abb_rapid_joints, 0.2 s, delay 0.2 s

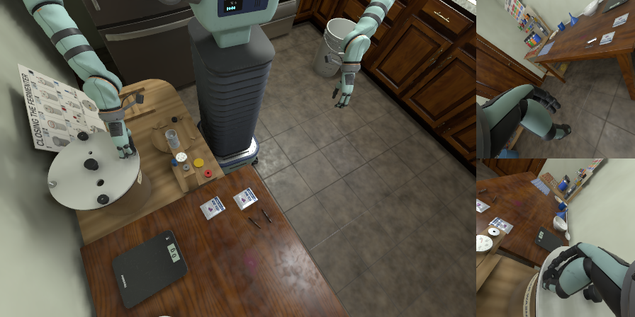R joints 20 107 -53 115 56 -30 76, 373 -497 237, -1 1 -100, 97 -23 -1, 16, tips 12 22 104, 19 51 105, -1 51 104. L joints 62 86 -87 125 49 -44 78, 411 288 223, 0 0 -100, -97 26 0, 32, tips 13 -17 104, 17 -61 105, 3 -62 105. Torso joints 357. Base. Camera 788 -346 868, -38 23 -90, 38 92 7
T_ROB_R: MoveAbsJ [20.0,107.4,-53.3,114.7,55.8,-30.1,76.4], vmax, fine, tool0;
T_ROB_R: g_MoveTo 16.2;
T_ROB_R: Set_thumb [12.3,22.2,103.7];
T_ROB_R: Set_index [18.5,50.9,105.1];
T_ROB_R: Set_middle [-0.8,51.1,104.3];
T_ROB_L: MoveAbsJ [62.0,86.3,-87.5,125.2,48.9,-44.5,78.3], vmax, fine, tool0;
T_ROB_L: g_MoveTo 32.4;
T_ROB_L: Set_thumb [12.5,-16.7,104.4];
T_ROB_L: Set_index [17.5,-61.4,105.1];
T_ROB_L: Set_middle [3.3,-62.1,105.4];
Set_torso [356.6];
Set_base [0.0,0.0,0.0];

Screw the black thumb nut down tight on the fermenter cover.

T_ROB_R: MoveAbsJ [20.3,105.5,-51.2,117.5,53.8,-45.6,97.3], vmax, fine, tool0;
T_ROB_R: g_MoveTo 2.0;
T_ROB_R: Set_thumb [23.6,65.6,76.3];
T_ROB_R: Set_index [16.2,19.9,86.3];
T_ROB_R: Set_middle [4.7,35.2,96.1];
T_ROB_L: g_MoveTo 32.8;
T_ROB_L: Set_thumb [12.5,-16.4,103.7];
T_ROB_L: Set_index [17.4,-61.3,105.0];
T_ROB_L: Set_middle [3.3,-62.3,105.4];
Set_base [-0.1,0.2,0.0];
